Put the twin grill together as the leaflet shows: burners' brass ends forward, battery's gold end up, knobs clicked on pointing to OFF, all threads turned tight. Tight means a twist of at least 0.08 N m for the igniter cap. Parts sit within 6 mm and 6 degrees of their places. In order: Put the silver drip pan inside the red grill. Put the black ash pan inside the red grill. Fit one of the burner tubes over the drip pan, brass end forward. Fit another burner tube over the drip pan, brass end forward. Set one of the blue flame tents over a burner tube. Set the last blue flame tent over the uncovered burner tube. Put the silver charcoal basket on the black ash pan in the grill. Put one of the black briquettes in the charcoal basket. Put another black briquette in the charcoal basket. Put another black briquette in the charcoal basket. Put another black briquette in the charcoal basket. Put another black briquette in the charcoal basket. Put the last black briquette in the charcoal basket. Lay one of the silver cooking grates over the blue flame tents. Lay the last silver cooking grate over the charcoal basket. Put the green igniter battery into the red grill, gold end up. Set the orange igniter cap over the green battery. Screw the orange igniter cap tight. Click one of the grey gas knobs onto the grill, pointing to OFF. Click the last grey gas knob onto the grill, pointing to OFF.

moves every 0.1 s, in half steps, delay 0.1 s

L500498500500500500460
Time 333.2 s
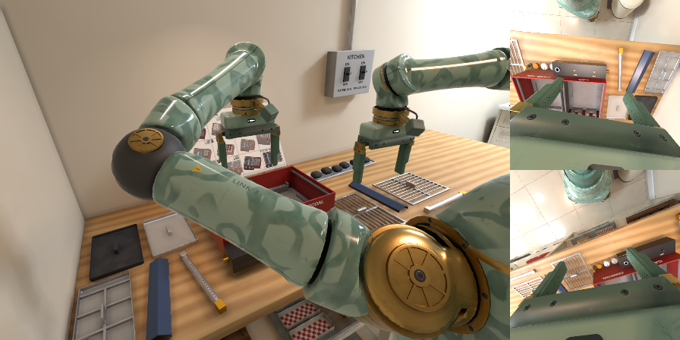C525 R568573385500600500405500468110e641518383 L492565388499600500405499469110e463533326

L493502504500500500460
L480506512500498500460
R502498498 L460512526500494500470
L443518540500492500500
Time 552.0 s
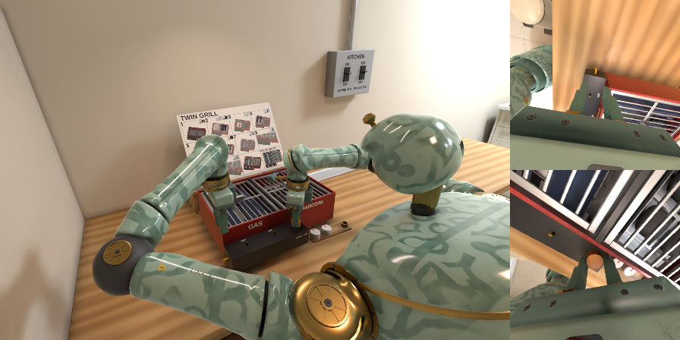C525 R526630419500600500558500582028e595583440 L470611391500600500456500590027e442578328

R502500500500610500500
R502500500500612500500
R502500500500612500500
R502500500500612500500
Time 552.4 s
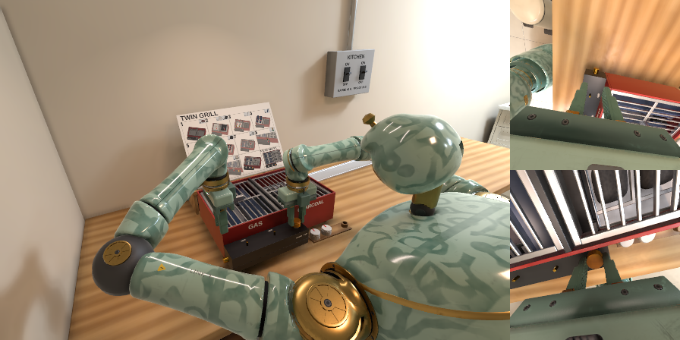C525 R526630419499600500599501510028e596574439 L470611391500600500456500590027e442578328

R502500500500612498500
R502500500500612498500
R504500499500612500500
R504500499500610498500
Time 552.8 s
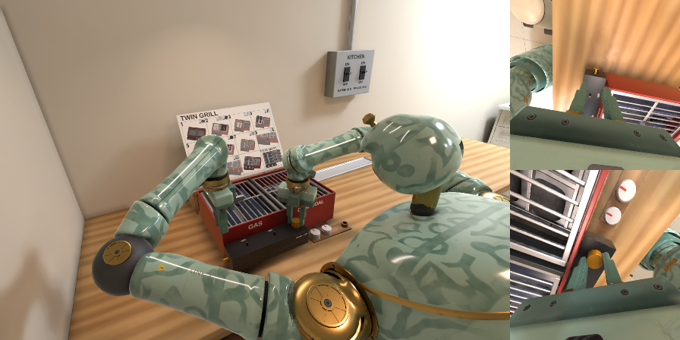C525 R526630419499600500579500439028e597564435 L470611391500600500456500590027e442578328

R504500499500610498500e494446469
R504498499500612498500
R504498499500612498500
R504498499500612498500e491472477
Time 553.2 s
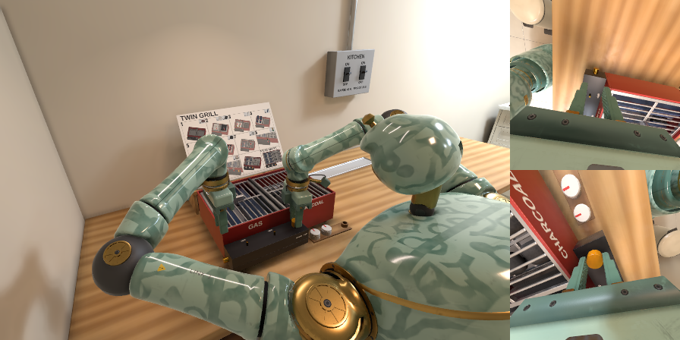C525 R526630419499600500506500400028e595553428 L470611391501600500456500590027e442578328

R504498499500612498500e496492493
R504498499500612500500e502498500
R504498499500610500500e500500500
R504498497500610498500e500500500
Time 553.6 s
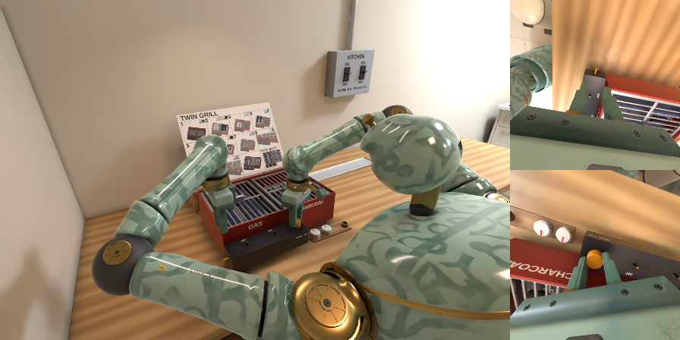C525 R526631419500600500421500439028e595552427 L470611391501600500456500590027e442578328

R504498497498610500500e502500502
R504498497498604500500e502500502
R504498497500564500500
hold
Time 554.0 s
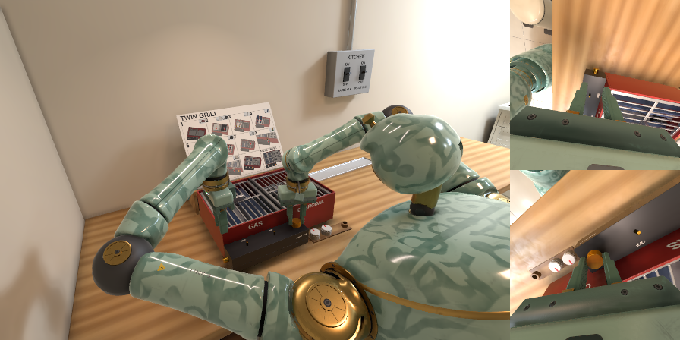C525 R526631419500600500400500495028e595552427 L470611391501600500456500590027e442578328

R502498498500502500500
hold
R502498498500498500511
hold
hold
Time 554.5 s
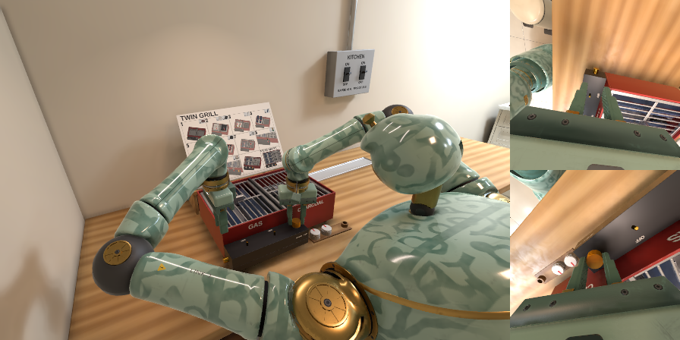C525 R526631419500600500400500495039e595551427 L470611391500600500456500590027e442578328

R502498498500500500500
R502498498500498500500
R502486500500480500500
R500476500500458500496
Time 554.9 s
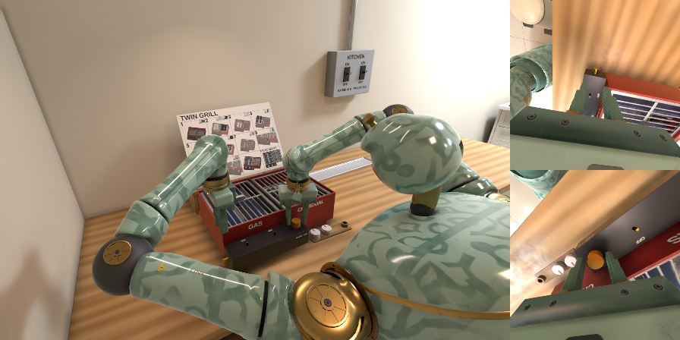C525 R526628419500600500401500485039e595552427 L470611391500600500456500590027e442578328

R500480498500430500500
R502492498500408500500
R502498500500400500500
R500500500500396500500
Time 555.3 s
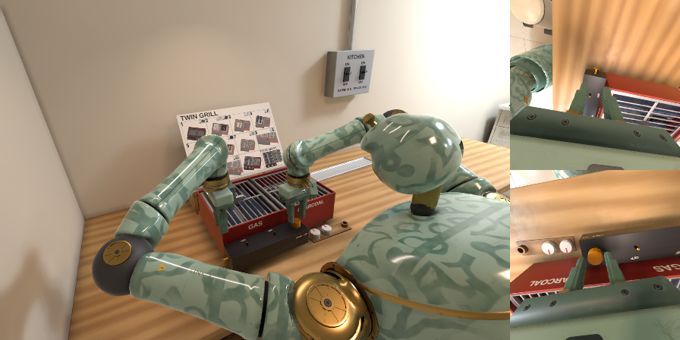C525 R526627419500600500427500431035e597558432 L470611391500600500456500590027e442578328

R500500500500396500500
R502500500502396500500
R502500498502396500500
R502500498500396498500
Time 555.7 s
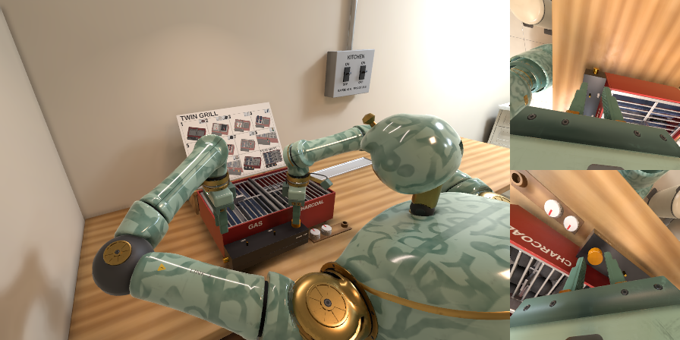C525 R526627419500600500509500400035e597568437 L470611391500600500456500590027e442578328

R500500500500396498500
R500500500500396500500
R502500498500396500500
R502500498500396500500
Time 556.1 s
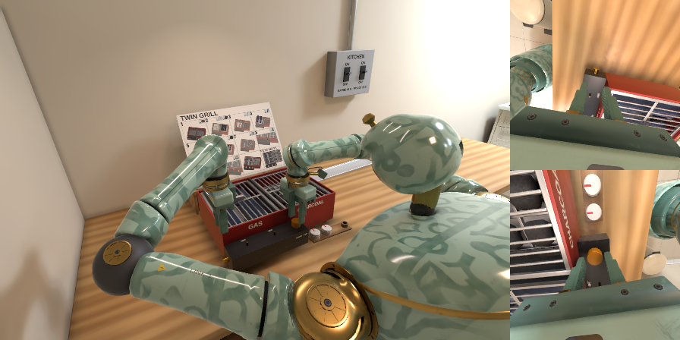C525 R526627419500600500571499430035e596578440 L470611391500600500456500590027e442578328

R500500498500396500500e493546506
R500500498500398500500
R502500498500398500500
R502500500500396500500e487548498
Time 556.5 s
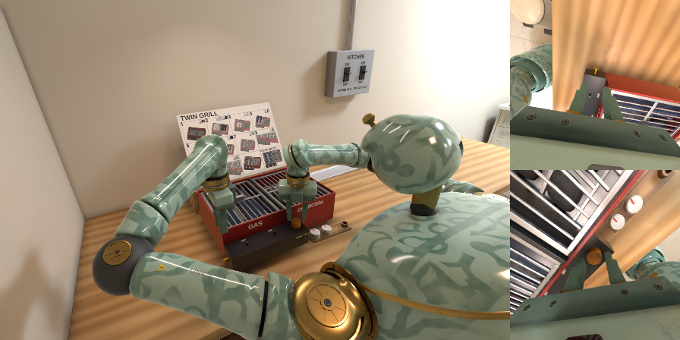C525 R526627419500600499600500503035e594587440 L470611391500600500456500590027e442578328

R500500500500396500500
R500500500500396500500e493522497
R502500498500396502500e500502500
R502500498500396502500e502498502
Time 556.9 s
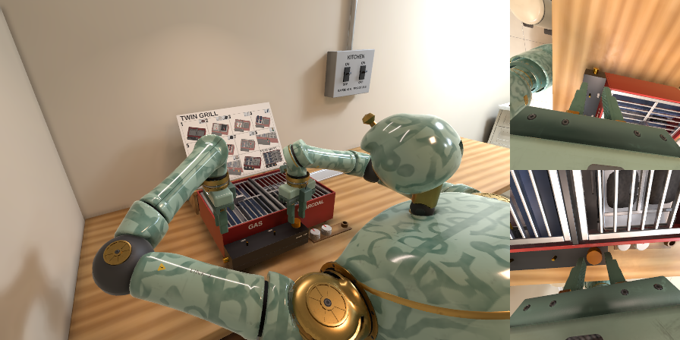C525 R526627419500600500568500574035e593593440 L470611391500600500456500590027e442578328

R502500500500396500500e500498500
R500500500502396500500e498498500
R500500498508398500500e500502500
R502500498513404504500e502504502
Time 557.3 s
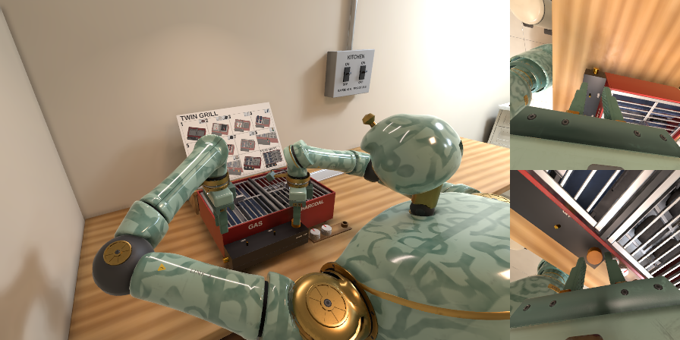C525 R526627419499600502494497600035e592593440 L470611391500600500456500590027e442578328

R502500498511440504500
R502500500504480501500
hold
hold
